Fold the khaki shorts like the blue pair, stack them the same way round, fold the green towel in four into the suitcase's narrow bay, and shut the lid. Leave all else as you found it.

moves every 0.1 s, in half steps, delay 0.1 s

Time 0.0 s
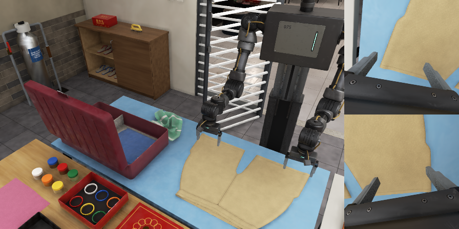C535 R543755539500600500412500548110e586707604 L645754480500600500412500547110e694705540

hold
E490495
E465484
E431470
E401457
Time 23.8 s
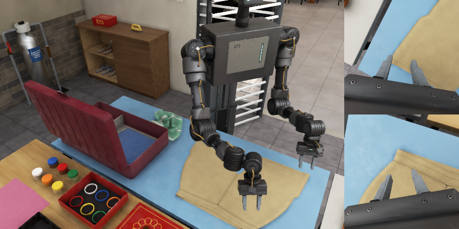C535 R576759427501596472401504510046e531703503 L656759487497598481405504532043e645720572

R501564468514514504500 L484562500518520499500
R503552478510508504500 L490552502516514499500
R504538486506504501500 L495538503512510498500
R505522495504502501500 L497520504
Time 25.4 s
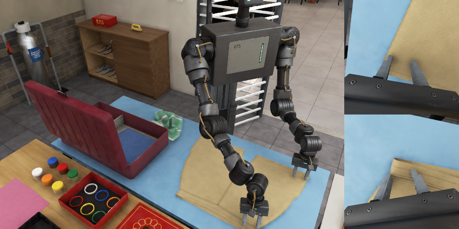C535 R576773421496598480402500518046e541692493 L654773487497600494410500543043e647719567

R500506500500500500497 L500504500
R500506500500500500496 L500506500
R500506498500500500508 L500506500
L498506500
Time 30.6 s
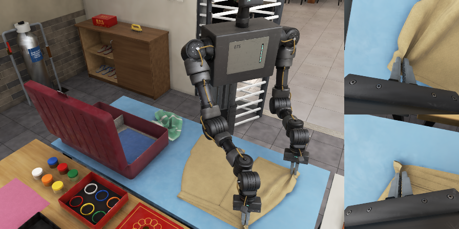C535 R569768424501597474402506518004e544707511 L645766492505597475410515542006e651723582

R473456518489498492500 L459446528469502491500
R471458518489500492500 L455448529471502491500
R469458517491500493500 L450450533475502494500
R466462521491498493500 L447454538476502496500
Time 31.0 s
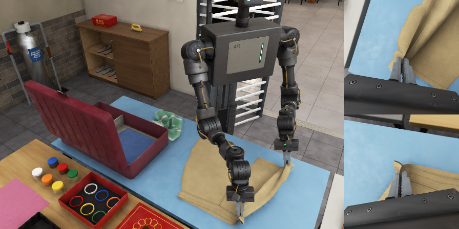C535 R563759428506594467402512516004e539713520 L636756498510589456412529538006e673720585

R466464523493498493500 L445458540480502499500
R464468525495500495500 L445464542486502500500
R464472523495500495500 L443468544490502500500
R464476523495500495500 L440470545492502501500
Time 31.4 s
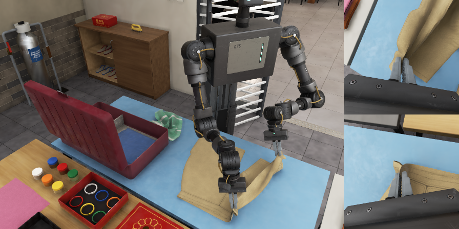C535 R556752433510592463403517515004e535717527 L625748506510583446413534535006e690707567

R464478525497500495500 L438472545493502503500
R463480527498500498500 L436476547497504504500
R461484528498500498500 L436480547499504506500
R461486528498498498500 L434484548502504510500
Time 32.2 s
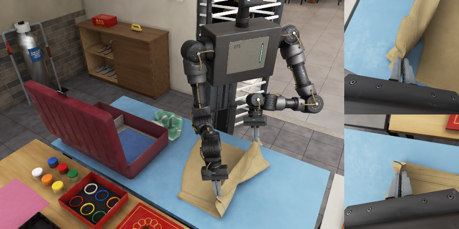C535 R540746444514591461403520514004e534721539 L599741525496584446411522541006e677708557

R459502530 L432502550511508520500
R459506530502500498500 L432508550511506520500
R461508528504500499500 L434510548511506520500
R461512528 L434514548511506518500
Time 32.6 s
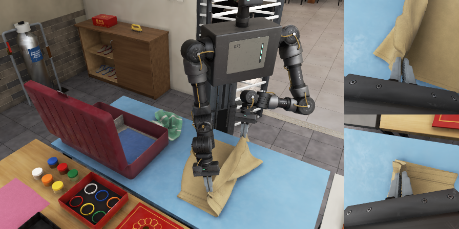C535 R532747450515591462403521514004e537722543 L585742535482587454411506546006e670713563

R459516528504500501500 L434518548509506518500
R459520528504500501500 L434524548508506515500
R461522526506500501500 L438528545508506511500
R463526527506498501500 L441530543509506509500
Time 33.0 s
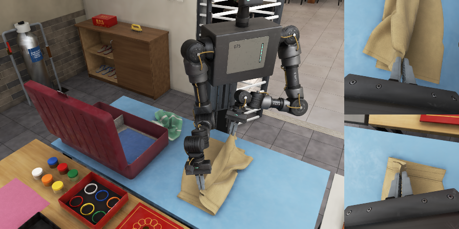C535 R524751456514593465403521515004e538722546 L572746544472587460413494549006e663716566

R468526523506498499500 L445530542507504507500
R470526522506500499500 L452530537507504505500
R477522515506500501500 L463526529505504505500
R482518511 L473522520506502503500
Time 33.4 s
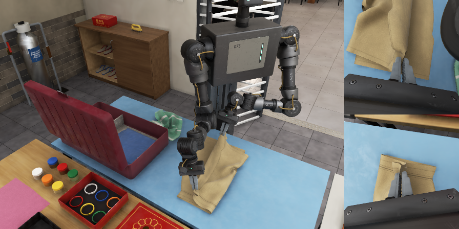C535 R518756460515594469403520515004e539722547 L562753551467588465415488551006e656718567

R489510506 L484512512
hold
hold
R500498500502500500500
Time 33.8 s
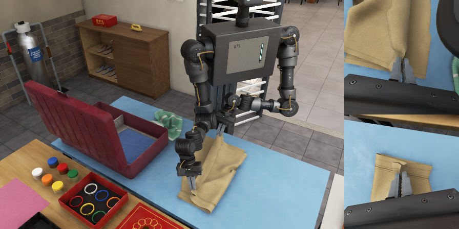C535 R516758461514594470403520515004e540722547 L560754553466588466415487551006e654718568

hold
R500500500500500500500
hold
hold
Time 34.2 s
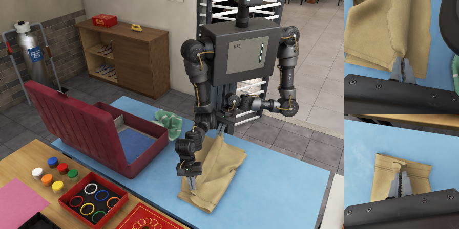C535 R516758461514594470403519515004e539722547 L560754553466588466415487551006e655719568

hold
hold
Re488502500
Re478504501
Re472504498
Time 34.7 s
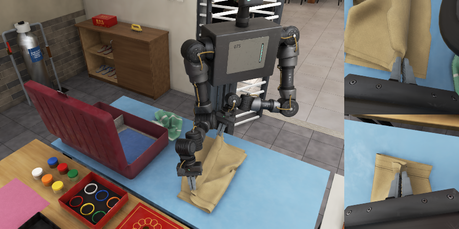C535 R517758461514594470403519515004e537723547 L560754553466588466415487551006e655719568

Re472504496
Re471502493
Re469502491
Re468500487
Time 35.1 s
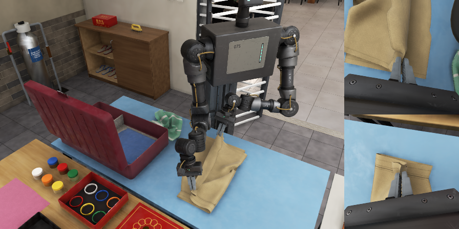C535 R517758461514594470403519515004e531723546 L560754553467588466415487551006e655719568

Re466500485
Re470498483 L500500502
R496502501499502494500 L493506505502502502500
R491506505496502487500 L484514512504502503500
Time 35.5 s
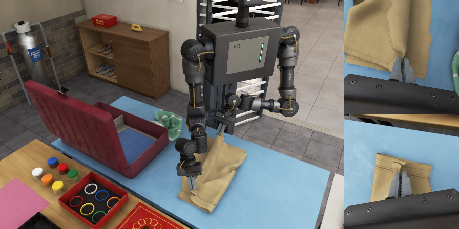C535 R516758461514594470403520515004e527723543 L559754553466588466415487551006e654719569

R486514510493504481500 L477524519506502501500
R484518512492506476500 L472528524506502501500
R484524512492506472500e566476452 L470532524508504501500
R486528512492506472500e545474444 L470534522508504501500
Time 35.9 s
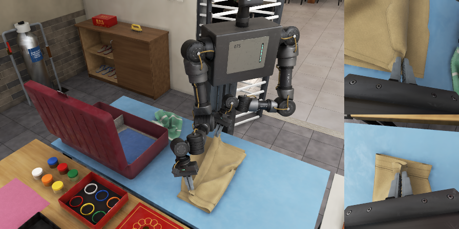C535 R513761463529588464409537517004e542719537 L554760557465589471416484552006e650721574

R486530510492506472500e525476443 L472536522508504499500
R488530510494506473500e508478447 L475536520506502499500
R491528507496506473500 L479536519506502499500
R493526505497506477500 L483530516506502499500
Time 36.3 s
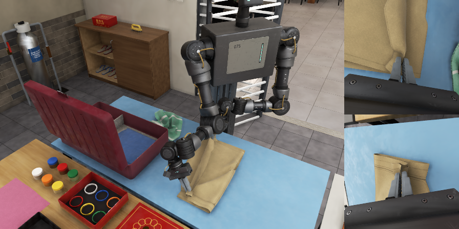C535 R511767465543581459417553518004e545715526 L549767560465590475417482553006e645722579

R493522503499504482500 L488524512
R495516503500504488500 L493518509502500498500
R496508501499502492500 L497510506
R498502500 L500504502502500500500
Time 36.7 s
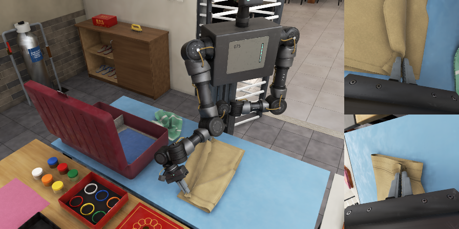C535 R510771466551574456425563519004e543713521 L546771562465591477417482553006e643723581

hold
L502500502
hold
hold
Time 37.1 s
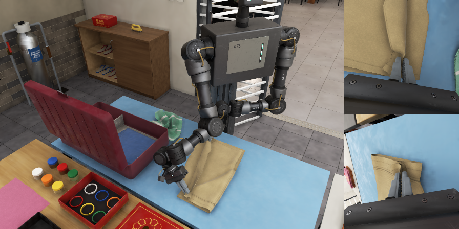C535 R510771466551574457425563519004e542713521 L546771562465591478417481553006e643723582

hold
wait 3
R500500500502502502510 L499500504
R498498500505504505509 L499500506502502502507
R496496501511506506500 L497500508501502504500
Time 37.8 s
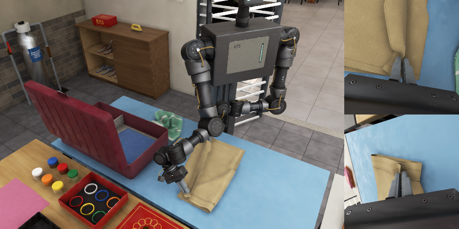C535 R510771466550575457424562520008e543713522 L546771563465591478417481553006e643723582

R495494503513508506506 L497498508501500506513
R495494503513508506500 L495498507501500506500
R497496504511506506509 L495498505501500504503
R498498502507504505500 L497498504501500504500
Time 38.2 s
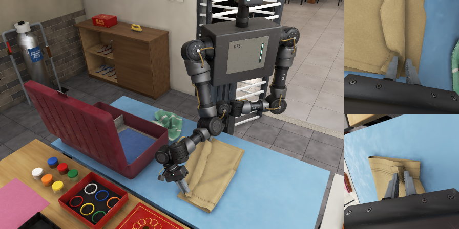C535 R509770467544581462423556530022e541716527 L545771564461590479419477553022e644723583

R498498502505502505500 L497498504
hold
hold
hold
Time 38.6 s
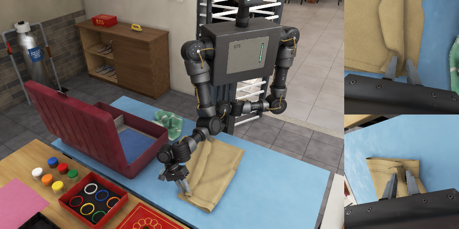C535 R509769467542583464422553532022e541717528 L545771565460589479419476553022e644723583

hold
R491500507502502502503 L489500508502502502500
R479502515505504507506 L477500517503502507504
R466502525506506511500 L463498527504502511500
R461500528508508515503 L457498530504502513506
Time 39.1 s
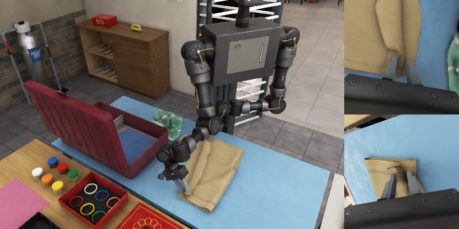C535 R506770469539585465421550535028e539718531 L542771567457588481420473554022e642723585

R461500530509508518500 L457496530504502513500
R465502529509508518504 L461496526504502513503
R467502527510508516500 L471494520504504515500
R474498524510508516500 L480494513504504513503
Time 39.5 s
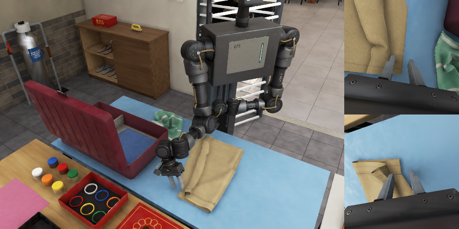C535 R498770475526591469418538542035e534721540 L533770572449585484424464554031e639724588

R476494523506508515500 L491492507501500508500
R481490521500508512504 L496488501495498503503
R483482520496508510500 L497482495494498501500
R487474518496508510503 L495474491492498501503
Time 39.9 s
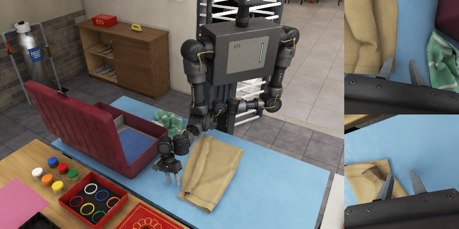C535 R494768479516594470417529548039e530723547 L531768574445582484426461554037e639724587

R489466519496508510500e459510554 L496468489492498501500
R491460521496508510500e448508559 L496466489492498501503
R495458519497508508500 L495466491494498499500
R500462516497506506500 L495468491494498499500
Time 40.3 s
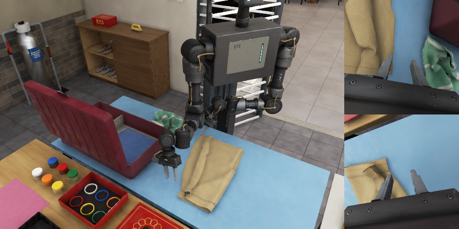C535 R491761483507594467418524552042e521725559 L531761571445580478425463555043e638722582

R500470510497504506500 L497474493
R501478506497502504503 L499480494496500499500
R502488502
R502496500500500500500
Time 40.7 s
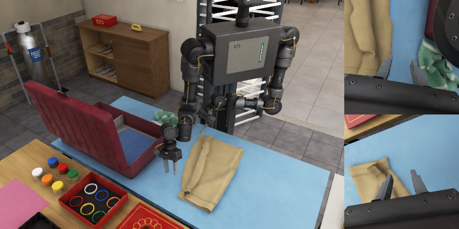C535 R492756485503594466419522554042e515725565 L530757570445580476425465556043e637722578

hold
L500500500
hold
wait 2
R500494500 L500494500
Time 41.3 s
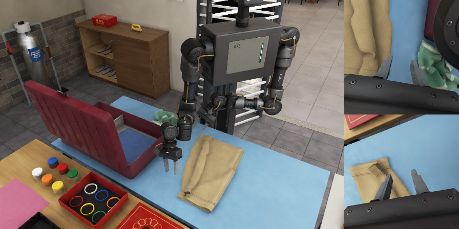C535 R492755485503594466419522554045e514725565 L530756570445580476425465556043e637722579

R500480500e496482501 L500482500e500482498
R500464500e498464502 L500464500e500464498
R500456500e502454500 L500456502e500454498
R502460502e504456499 L500460502e502456500
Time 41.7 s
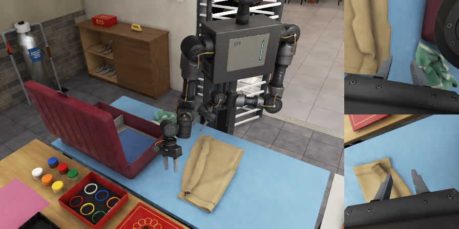C535 R491749485503594466419522554045e513719565 L530750570445580476425465556043e637716578

R502470500e506466499 L500470500e502466500
Le502484502
hold
R500500500
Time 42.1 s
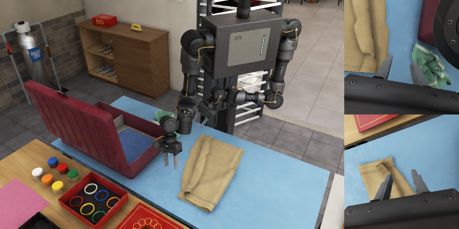C535 R492746485503594466419522554045e515715564 L530747570445580476425465556043e637711578

L500498500
hold
hold
R504500501502496502500 L505500497
R512500502501488504506 L511498492498500498500
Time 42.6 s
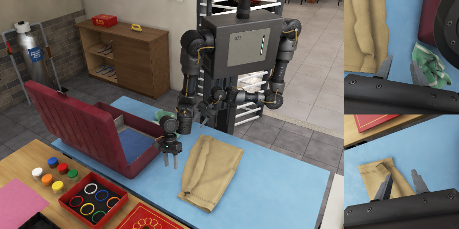C535 R492745485503594466419522554045e514715565 L530746570445580476425465556043e637712578

R520502503503478507500 L520498487497500493500
R528502502505472507510 L527498482497500491500
R530504503505468509500 L532498479497500491500
R530506503505466509504 L534498477495500491500
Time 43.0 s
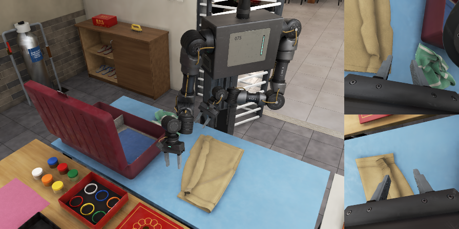C535 R496746486504595469410517541055e512714567 L534746567449582475423470557043e640711577

R532508505505466509500 L536498475495500491500
R532508505505468509504 L537498473495500491500
R530508505505468509500 L537498473497500491500
R528508502505466509504 L539498474497500491500
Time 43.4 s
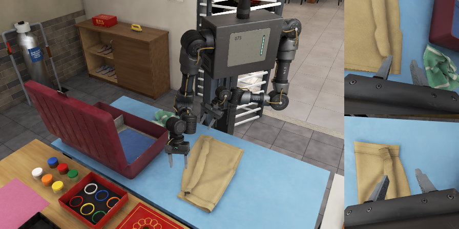C535 R503748487504596474402509516063e510714569 L542746561454584472422477558043e644711574

R530510505505466509500 L541498472496500489500
R530510505505468509504 L541498470496500489500
R530510505505468509500 L543500468495500491500
R528510504505466509505 L545500471495502491500
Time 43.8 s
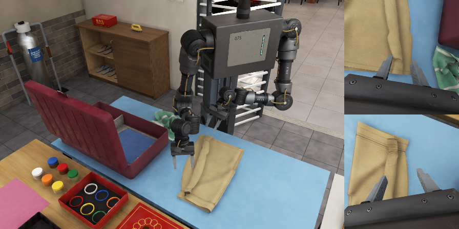C535 R508750487503597477400503496071e508714569 L550745556460586470421483558043e649711574

R528510504505466509500 L545498469495500491500
R528512504505468509504 L543498468497500491500
R530512505505468509500 L545500469498500490500
R530512505505466507504 L546500467498500490500
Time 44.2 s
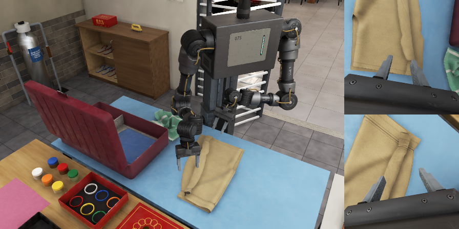C535 R514752488502598482404497473080e506713569 L559745550464588468420489559043e655711576

R528514504505466505500 L550500465498498490500
R530516505508466503504e507502491 L550500465500498490500
R529516507508466503500e507502491 L554500464500498490500
R527518506506466503504e509502493 L554502462498498490500
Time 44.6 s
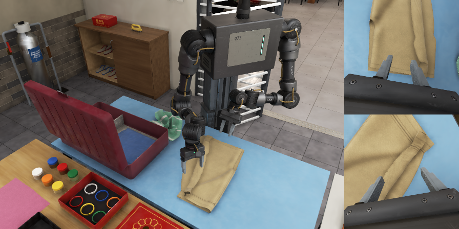C535 R520755489502599487414495450088e507714568 L569745543471590467419496559043e658712582

R527520506506468503500e515502496 L555500460498498490500
R527522506508468503504 L557500458498498490500
R527522506508466503500 L559500459500498490500
R529524507506466503504 L562500455500498490500
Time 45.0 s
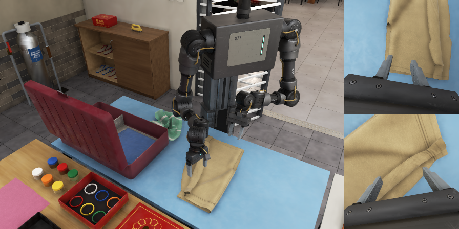C535 R525759490502600492428496431096e510714567 L580745534478591465418502558043e661713586

R527524506506466503500 L563500457500498490500
R525524508506466503503 L564500455498496490500
R523524506506468503500 L561500457497496491500
R523522506506472503500 L555500460499498492500
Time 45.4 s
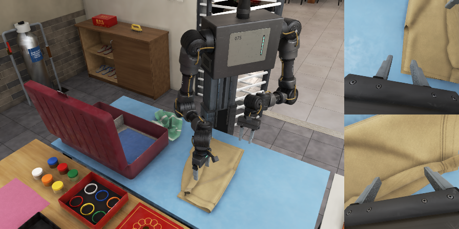C535 R531764492501600497447498415103e513714566 L593745525485592465418508556043e662713591

R519518505506478503500 L543500468499500494500
R512512504504484503500 L532500477499500494500
R506506501 L518500487
R502502500500496500500
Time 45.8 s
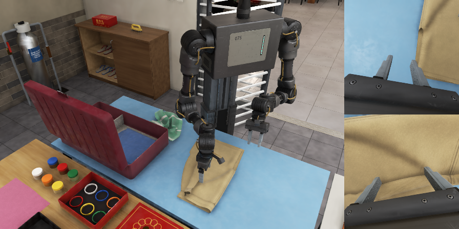C535 R534768493499600500459500409103e514714565 L602746520489593464418512556043e661713593

hold
hold
R502504500
R502508498
